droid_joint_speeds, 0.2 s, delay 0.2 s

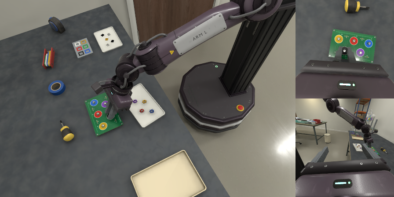R joints 59 38 -115 58 31 77 -120, 470 -100 194, -23 97 -7, 95 24 20, 110. L joints 34 14 -19 39 -9 -40 -142, 681 312 30, 49 14 -86, 27 -96 0, 16. Torso joints 888. Camera 584 669 646, -7 -52 -85, -97 24 -7

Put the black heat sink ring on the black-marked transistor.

[0.01, 0.02, -0.02, 0.03, 0.01, -0.01, 0.00, 0.00, -0.07, 0.05, 0.01, 0.21, -0.03, -0.13, 0.04, 1.00, 0.000]
